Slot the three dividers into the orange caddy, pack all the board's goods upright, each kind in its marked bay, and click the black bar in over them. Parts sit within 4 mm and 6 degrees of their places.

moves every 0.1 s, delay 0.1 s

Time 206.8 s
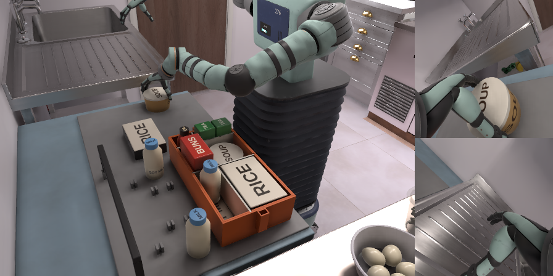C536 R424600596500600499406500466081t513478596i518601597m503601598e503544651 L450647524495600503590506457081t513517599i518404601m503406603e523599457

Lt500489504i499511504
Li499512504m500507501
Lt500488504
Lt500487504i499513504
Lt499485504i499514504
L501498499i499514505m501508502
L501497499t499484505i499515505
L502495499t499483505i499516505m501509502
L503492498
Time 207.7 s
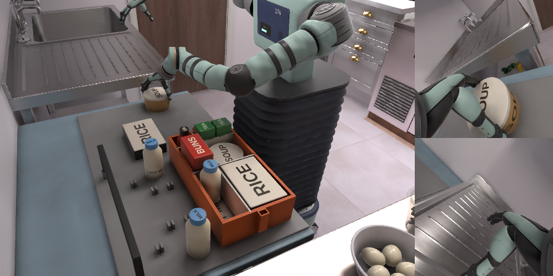C536 R424600596500600499406500466081t513478596i518601597m503601598e503544651 L451647523495600503590506457081t512517600i518405601m503406604e523599457

L507486491t500480505i499517505m500510501
L514479482t500478505
L519474475501499500500
L521469471t500476505i499519505m501511501
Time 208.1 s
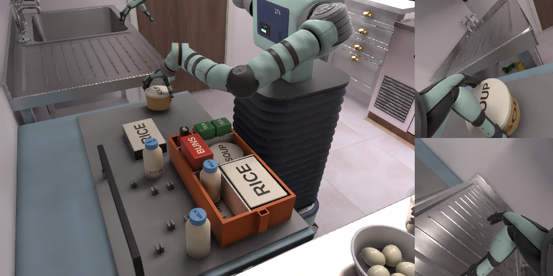C536 R424600596500600499406500466081t513478596i518601597m503601598e503544651 L455640516494600503590506458081t513516600i518405601m503406604e526597448

L521468469500499500500
L521469469
L521470470500499499500
L522470470
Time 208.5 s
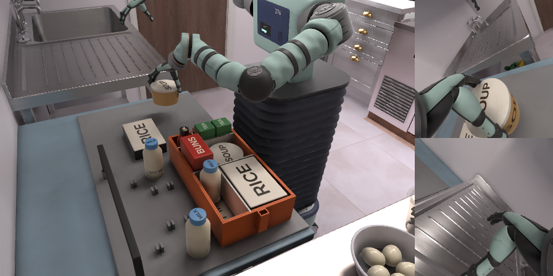C536 R424600596500600499406500466081t513478596i518601597m503601598e503544651 L464627503494600503591507459081t513515600i519405601m503406603e533590433

L522470469
L522470469500499499500
L522470469
L522472468t499479504i498520505
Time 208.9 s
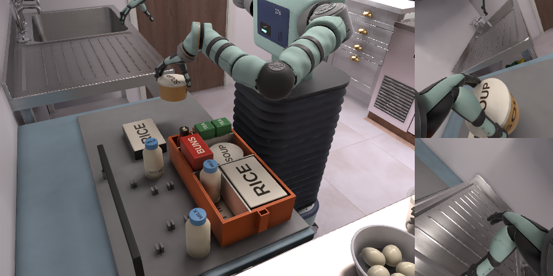C536 R424600596500600499406500466081t513478596i518601597m503601598e503544651 L473615490495600503592506460081t513515601i519404601m503406603e543581421

L522476467500499500500
L523479467
L524482466500499499500
L525485465500499499500
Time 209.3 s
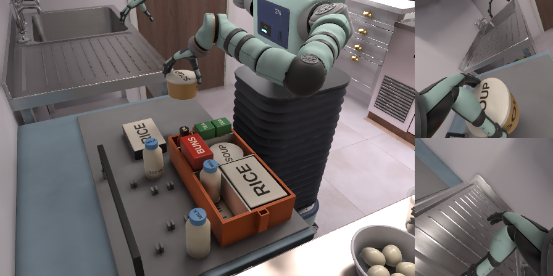C536 R424600596500600499406500466081t513478596i518601597m503601598e503544651 L483607475494600503592506462081t513515601i519404601m503406603e558574412

L525489464
L526493463500499500500
L526496463499498500500t499478504i498521505m502513502
L526498462
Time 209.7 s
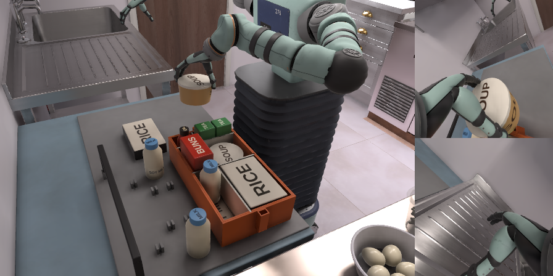C536 R424600596500600499406500466081t513478596i518601597m503601598e503544651 L493604459494600502593506463081t513515601i518404601m503406603e577568406

L527499461500499499500
L527499461
L525501464500499500500t499477504i498522506m501514502
L523504467
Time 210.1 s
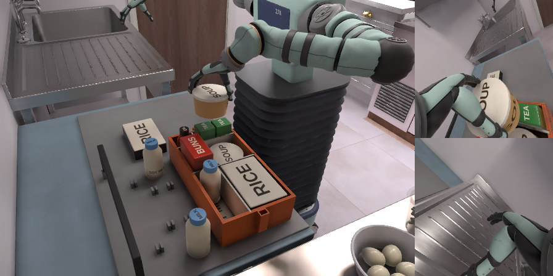C536 R424600596500600499406500466081t513478596i518601597m503601598e503544651 L504605442494600503593506464081t513515601i518404601m504406603e597561406

L520507472500499500500
L516511477499499499500
L512515483499499499500t498479504
L509519489t498480504i498521506m501513502
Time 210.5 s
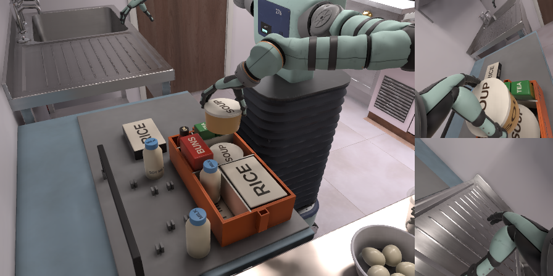C536 R424600596500600499406500466081t513478596i518601597m503601598e503544651 L511611432495600502594506465081t513515601i518404601m503405603e606556408

L506521494t498481504i498520506
L503522497t498482504i498519505
L502518500t498484504i498518505m502512502
L501512501t499484504i498517505m502511502
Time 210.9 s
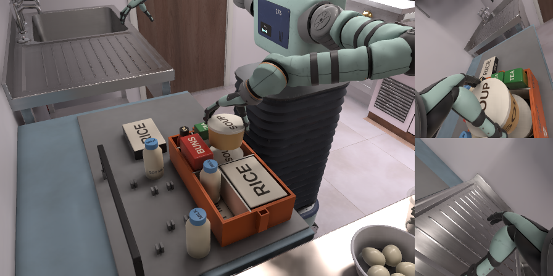C536 R424600596500600500406500466081t513478596i518601597m503601598e503544651 L513621430495600502594506466081t512516600i518405601m503406604e606560408

L501505501
Lt499481504
Lt500480505i498517505m501510501
hold
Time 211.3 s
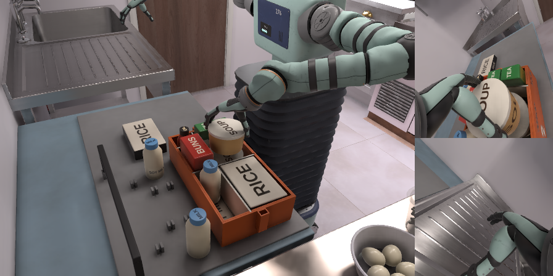C536 R424600596500600500406500466081t513478596i518601597m503601598e503544651 L513623430495600502594506466081t512516600i518405601m504406604e605561407

Lt500479505i498519505m501511501
hold
hold
L501498501
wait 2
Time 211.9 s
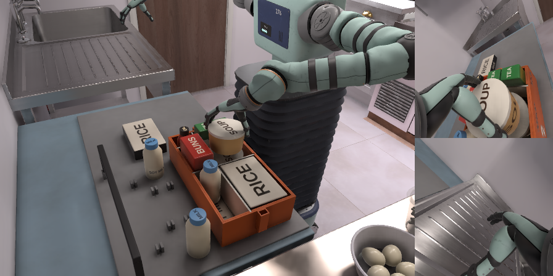C536 R424600596500600500406500466081t513478596i518601597m503601598e503544651 L513623430495600502594505466081t512516600i518405601m504407604e605561407

hold
L501498501501500500500
L501499501502500500500
L500500501503500499500
